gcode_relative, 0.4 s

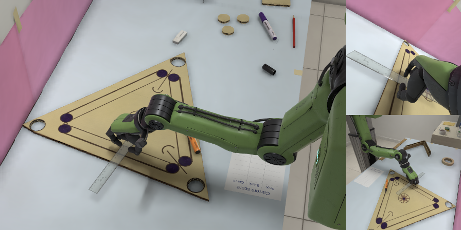R 577 -279 34, 0 -1 -100, 94 -33 0, 11, tips 18 29 106, 18 66 107, 6 45 63, -10 44 55. Camera 238 646 1235, 15 -66 -74, -97 -23 1

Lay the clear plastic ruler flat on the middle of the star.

G91 G1 X0.7 Y-21.0 Z4.1 A0.0 B0.0 C-4.0 S0.0
